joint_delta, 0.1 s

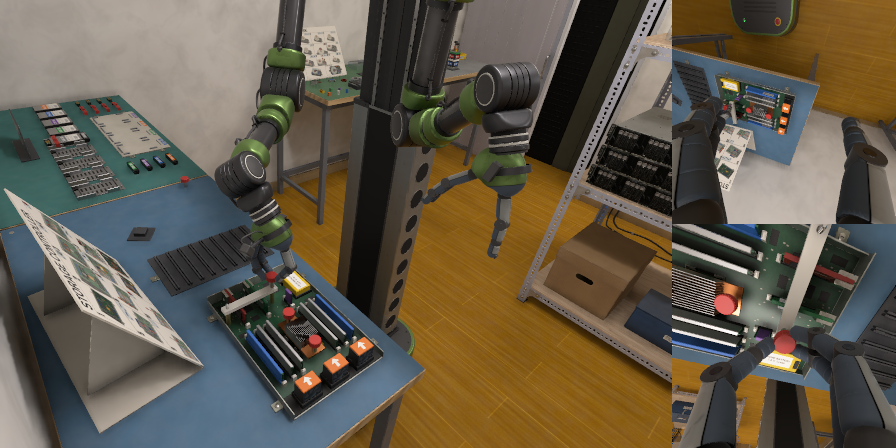R joints -36 18 67 38 -75 102, 455 136 94, 0 -2 -100, 30 -95 2, 16, tips 0 -18 145, 12 15 147, -12 15 146. L joints 57 -14 141 -5 -101 -146, 257 434 304, 18 -26 -95, 4 97 -25, 126, tips 0 75 146, 12 -74 147, -12 -74 146. Torso joints 827. Base. Camera 872 680 702, -62 -55 -57, -70 71 7

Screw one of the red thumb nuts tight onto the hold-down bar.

R470438586362700874485t500509497i500494498m500495498 L499500500500500500500t500500500i500500500m500500500 B500500500
